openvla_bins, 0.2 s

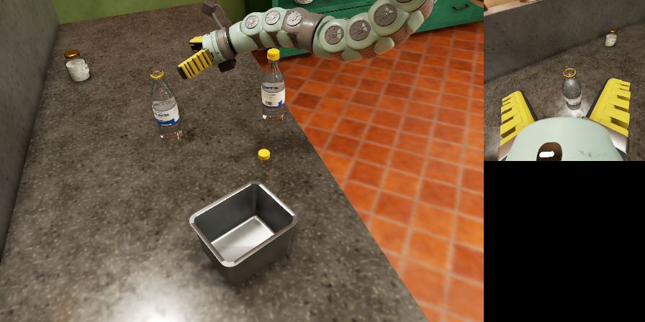R -133 -241 860, -91 23 35, 11 -68 72, 87. Camera 1420, -5 -73 -68

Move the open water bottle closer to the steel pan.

129 138 138 128 128 128 254
